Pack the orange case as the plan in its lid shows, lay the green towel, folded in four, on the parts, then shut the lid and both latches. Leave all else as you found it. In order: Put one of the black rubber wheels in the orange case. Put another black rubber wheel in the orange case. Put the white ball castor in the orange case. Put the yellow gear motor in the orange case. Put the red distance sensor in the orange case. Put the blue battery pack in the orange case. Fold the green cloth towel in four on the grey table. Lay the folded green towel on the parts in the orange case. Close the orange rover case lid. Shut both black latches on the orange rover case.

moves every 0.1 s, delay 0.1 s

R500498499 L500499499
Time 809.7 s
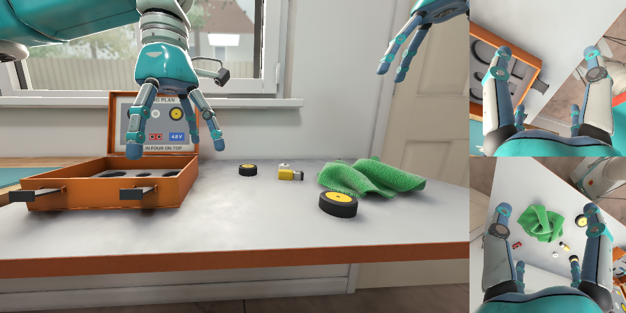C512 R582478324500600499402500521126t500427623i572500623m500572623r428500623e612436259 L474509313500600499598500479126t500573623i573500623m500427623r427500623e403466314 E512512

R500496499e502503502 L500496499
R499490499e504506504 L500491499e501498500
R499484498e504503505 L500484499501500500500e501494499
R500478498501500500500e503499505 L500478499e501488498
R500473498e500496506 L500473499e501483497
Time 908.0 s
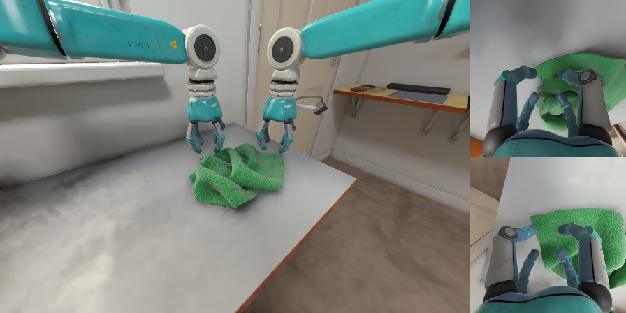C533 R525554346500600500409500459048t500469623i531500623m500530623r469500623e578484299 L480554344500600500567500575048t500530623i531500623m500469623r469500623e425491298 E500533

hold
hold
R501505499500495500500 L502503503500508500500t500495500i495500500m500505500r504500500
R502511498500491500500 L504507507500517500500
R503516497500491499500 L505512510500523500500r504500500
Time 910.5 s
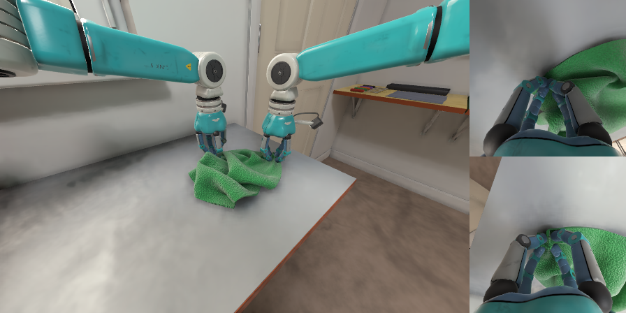C533 R526564346500600500415500448010t500490624i516500623m500514623r484500623e577490298 L482564349501600500588499547000t500505624i509500625m500494625r480500621e433494298 E500533

Rt500503500i495500500m500495500r506500500 Li489500499m500508499r497500502
Rt500501499i494500500m500494500r507500499 Lt500486491i477500487m500522488r512500495
Ri493500499m500493499r508500498 Lt500475482i462500472m500537473r526500486
Ri497500499m500492499r503500499 Lt500469475i454500457m500546459r533500477
Rt500509496i489500494m500489494r512500494 Lt500471476i455500458r523500483
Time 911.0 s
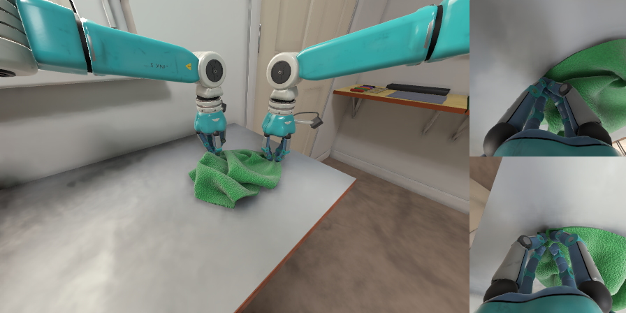C533 R526564346500600500415500448007t500490624i514500625m500510625r486500625e577490298 L482564349500600501588499547000t500503624i506500627m500496627r492500617e433494298 E500533

Rt500520488i475500483m500476482r527500482 Lr520500485
Rt500528480i464500471m500466469r537500469 Lr520500485
Rt500529478i463500468m500464466r538500466
Rt500528478m500465467r537500467
Ri464500469
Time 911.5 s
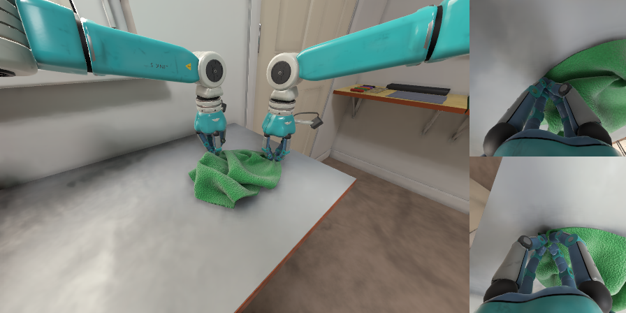C533 R526564346500600500415500448003t500492623i512500623m500508623r489500624e577490298 L482564349500600501588500547000t500503624i506500627m500496627r492500617e433494298 E500533

R501502499500500500500
hold
hold
hold
hold
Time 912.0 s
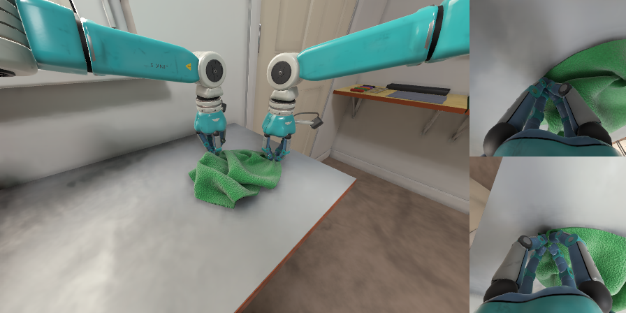C533 R526564346500600501415500447003t500492623i512500623m500508623r489500624e577490298 L482564349500600501588500547000t500503624i506500627m500496627r492500617e433494298 E500533

hold
hold
hold
hold
hold
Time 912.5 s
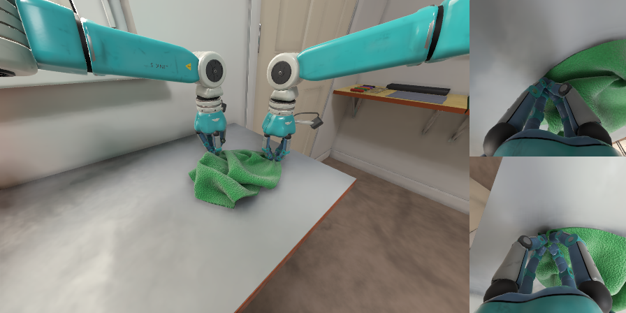C533 R526564346500600501415500447003t500492623i512500623m500508623r489500624e577490298 L482564349500600501588500547000t500503624i506500627m500496627r492500617e433494298 E500533

hold
hold
hold
hold
hold
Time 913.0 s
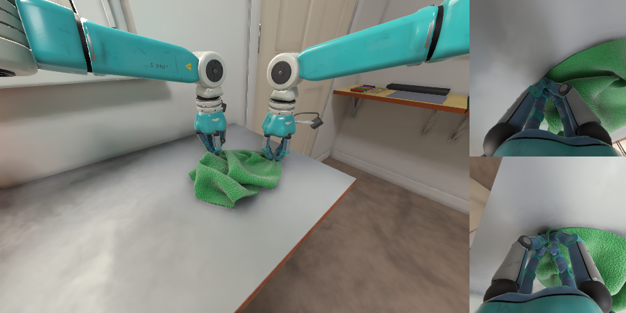C533 R526564346500600501415500447003t500492623i512500623m500508623r489500624e577490298 L482564349500600501588500547000t500503624i506500627m500496627r492500617e433494298 E500533

hold
hold
hold
hold
hold
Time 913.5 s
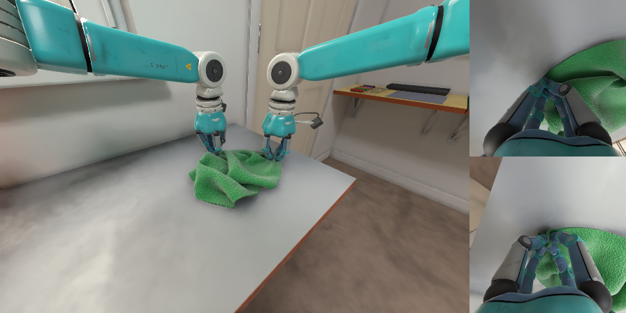C533 R526564346500600501415500447003t500492623i512500623m500508623r489500624e577490298 L482564349500600501588500547000t500503624i506500627m500496627r492500617e433494298 E500533

hold
hold
hold
hold
hold
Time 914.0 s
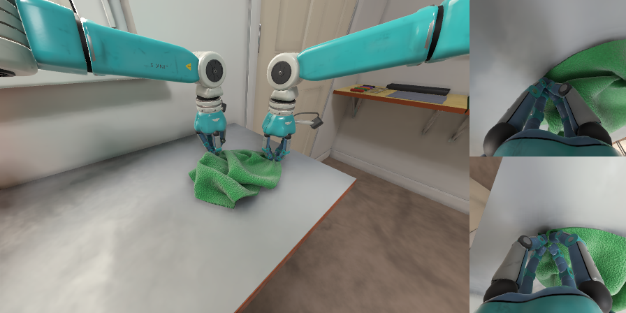C533 R526564346500600501415500447003t500492623i512500623m500508623r489500624e577490298 L482564349500600501588500547000t500503624i506500627m500496627r492500617e433494298 E500533

hold
hold
hold
hold
hold
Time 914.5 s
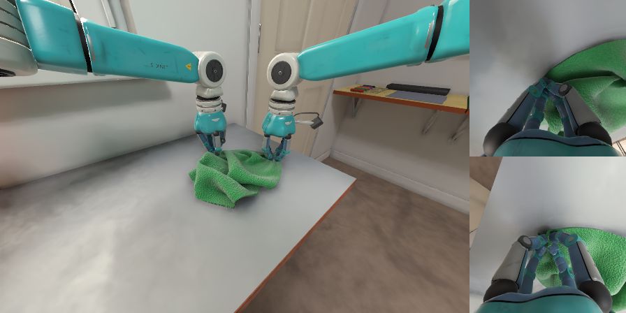C533 R526564346500600501415500447003t500492623i512500623m500508623r489500624e577490298 L482564349500600501588500547000t500503624i506500627m500496627r492500617e433494298 E500533

hold
hold
hold
hold
hold
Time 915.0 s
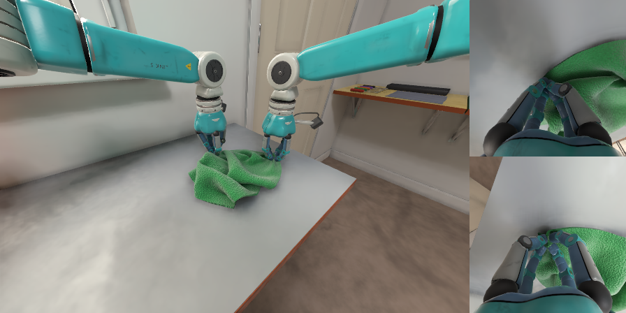C533 R526564346500600501415500447003t500492623i512500623m500508623r489500624e577490298 L482564349500600501588500547000t500503624i506500627m500496627r492500617e433494298 E500533

hold
Lt500476481i460500465m500541466r517500488
Lt500496493i481500484m500521484r502500498
Lt500519500i508500495m500495495r483500505
Lt500525501i527500498m500476497r476500507
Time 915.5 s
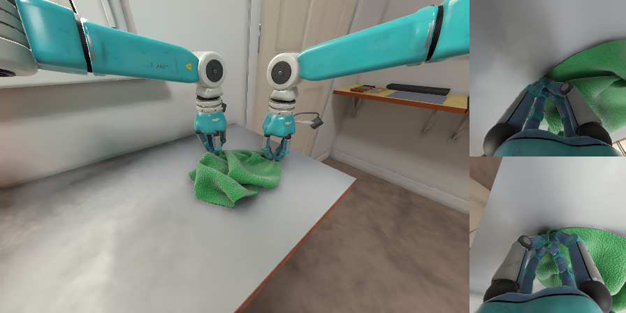C533 R526564346500600501415500447003t500492623i512500623m500508623r489500624e577490298 L482564349500600501588500547000t500505623i507500626m500497626r491500617e433494298 E500533

Lt500520501i528500496m500466496r478500506
Lt500516500i527500497m500465496r483500503
Lt500513499i512500498m500473495r486500501
Lt500510500i502500501m500491500r489500502
Lt500506500i497500502m500503503r491500502
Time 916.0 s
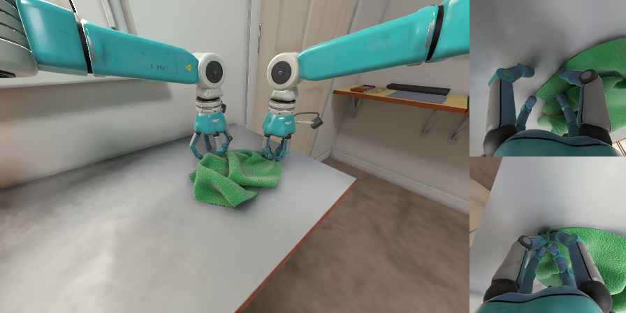C533 R526564346500600500415500447003t500492623i512500623m500508623r489500624e577490298 L482564349500600500588500547059t500533623i536500621m500461619r468500622e433494298 E500533

Lt500493498i492500499m500509502r508500498
Lt500480494i478500492m500524495r526500490
Lt500471488i467500484m500534486r538500481
Lt500478491i474500487m500528488r530500485
Lt500515506i516500507m500487506r481500508
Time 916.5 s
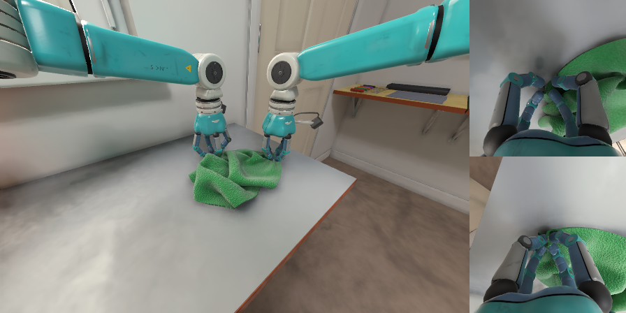C533 R526564346500600500415500447003t500492623i512500623m500508623r489500624e577490298 L482565349500600500588500547012t500512615i510500613m500487615r493500612e433494297 E500533

L498494498m500478510r469500513
L495485496m500476508r466500511
R500497498500499500500 L492474494m500490502r486500503
R499487497500497500500 L489463491m500499500r498500500
R497473496500494500500 L488458487500499498500e469486502
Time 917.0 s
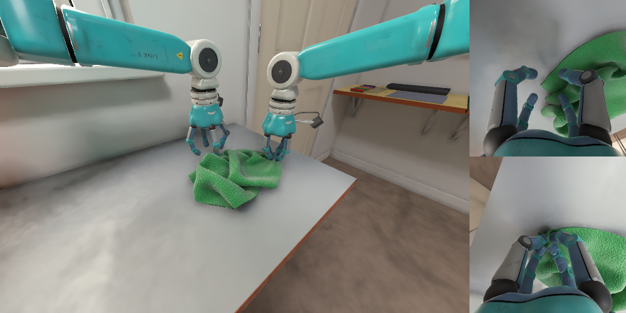C533 R526563345500600500416500446003t500492623i512500623m500508623r489500624e577489298 L479557347500600501588500547052t500532623i530500623m500466624r465500624e428492298 E500533

R495458495500492500500 L489460483500496494500
R494450494500490500500 L491467482501493490500r502500500
R494447493500489500500e503469504 L493472483502490486500
R493446492500489500500 L494477482502488482500
R492445492500489500500 L495479481501488481500
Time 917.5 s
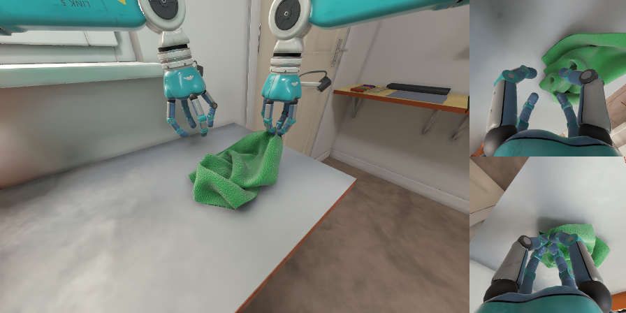C533 R523540343500600501426500433003t500492623i512500623m500508623r489500624e581478299 L475539339517598505580483557051t500532623i531500623m500468624r468500623e408487297 E500533

R492446492500488500500m500465468 L496480480500489481500
R492446492500487500500 L496480480499489481500
R492446491500487500500 L496480480499489481500
R491446491500487500500e493470498 L496480480498489481500
R491447490499486499500 L496481480497490481500
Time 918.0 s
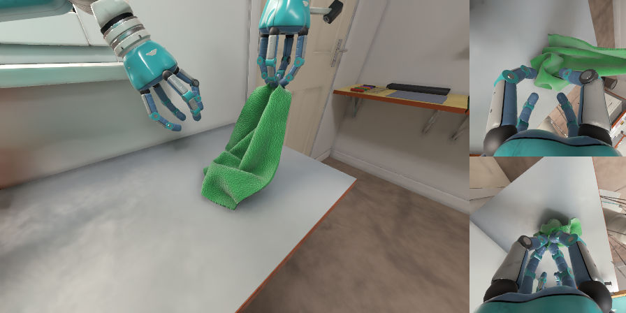C533 R519511339499600501443500418002t500492623i512500623m500508623r489500624e580463299 L473528329548587512555459572051t500532623i531500623m500468624r468500623e388491287 E500533

R490447490499486499500 L496482482497491482500
R489447490500487500500 L497485485497493485500
R486446489500487500500 L494491487497495488500
R502513502500504500500 L499496499501500499500
R510538507
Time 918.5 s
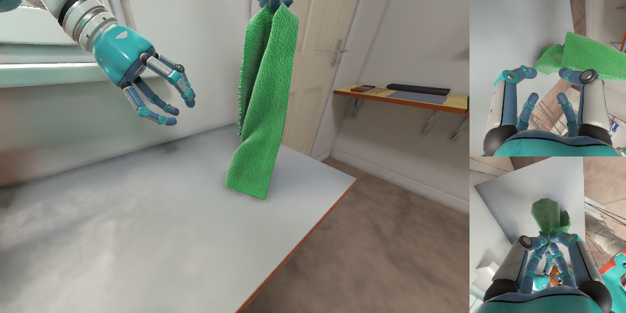C533 R514485335499600501463501407002t500492623i512500623m500508623r489500624e574448297 L472523324562577515540452578051t500532623i531500623m500468624r468500623e380495279 E500533

L501499501
hold
hold
hold
hold
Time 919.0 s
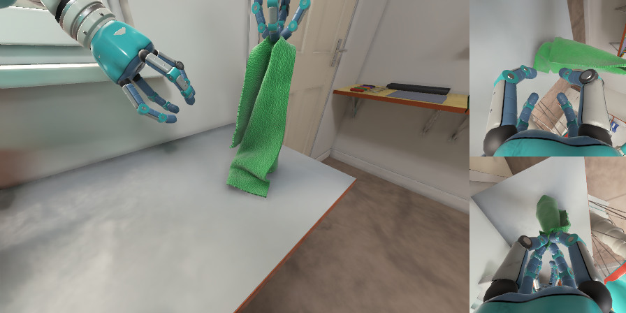C533 R516495336500600500455500411002t500492623i512500623m500508623r489500624e576453298 L472522325562576516539451578051t500532623i531500623m500468624r468500623e379495279 E500533

hold
hold
hold
hold
hold
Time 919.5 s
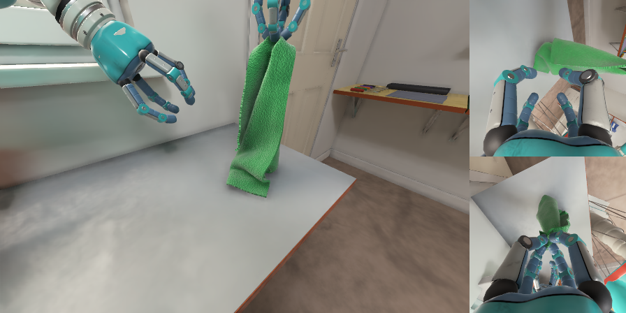C533 R516495336500600500455500411002t500492623i512500623m500508623r489500624e576454298 L472522325563576516539451578051t500532623i531500623m500468624r468500623e379495279 E500533

hold
hold
hold
hold
hold
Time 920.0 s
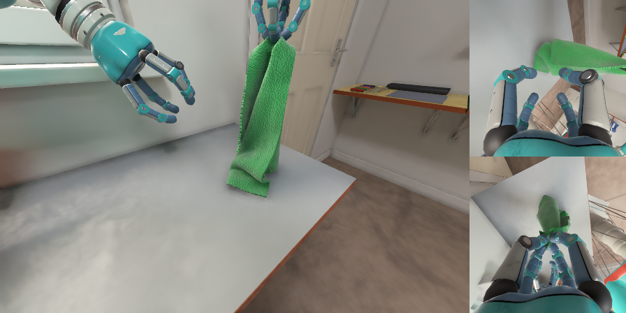C533 R516495336500600500455500411002t500492623i512500623m500508623r489500624e576454298 L472522325563576516539451578051t500532623i531500623m500468624r468500623e379495279 E500533

hold
hold
hold
hold
hold
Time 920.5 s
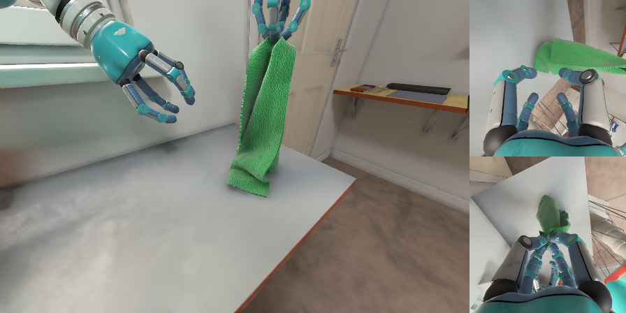C533 R516495336500600500455500411002t500492623i512500623m500508623r489500624e576454298 L472522325562576516539451578051t500532623i531500623m500468624r468500623e379495279 E500533

hold
hold
hold
hold
Le499495501
Re500496499 Le496484502
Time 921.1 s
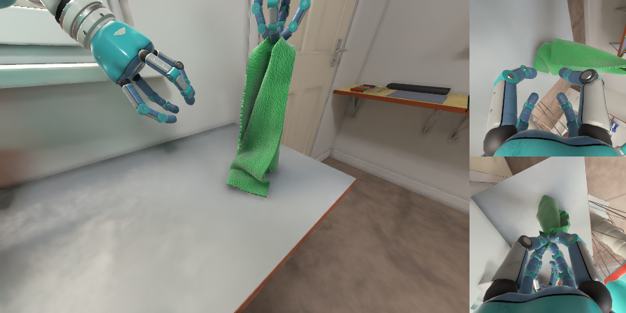C533 R516495336500600500455500411002t500492623i512500623m500508623r489500624e576454298 L472522324563576516539451578051t500532623i531500623m500468624r468500623e379495279 E500533

Le495474503
Le495470503
L500499499e497470503
Le497471502
Le499472502
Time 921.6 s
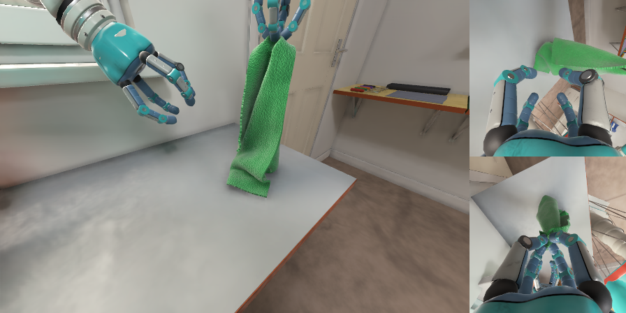C533 R516495336500600500455500411002t500492623i512500623m500508623r489500624e577452298 L472522324562576516539451578051t500532623i531500623m500468624r468500623e377482280 E500533

Le502474503
hold
L499499499
L499499499499500500500
hold
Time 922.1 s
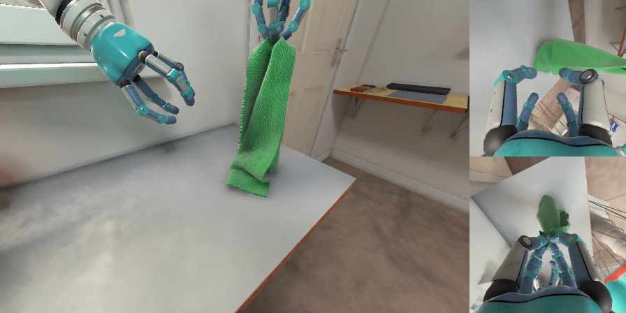C533 R516495336500600500455500411002t500492623i512500623m500508623r489500624e577452298 L472522324563576516540451578051t500532623i531500623m500468624r468500623e376472281 E500533

hold
hold
hold
hold
hold
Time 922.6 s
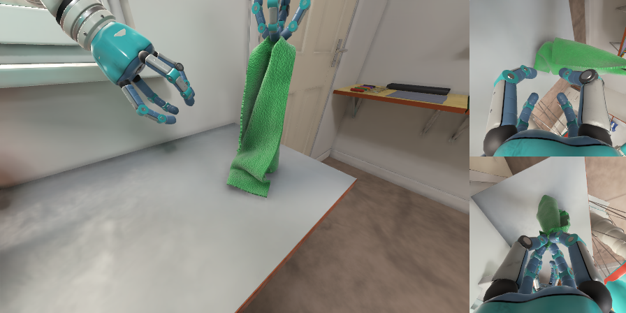C533 R516495336500600500455500411002t500492623i512500623m500508623r489500624e577452298 L472522324563577515540452578051t500532623i531500623m500468624r468500623e376472281 E500533

hold
hold
R499489497500498500500
R497479496500495500500
R496468494500493500500
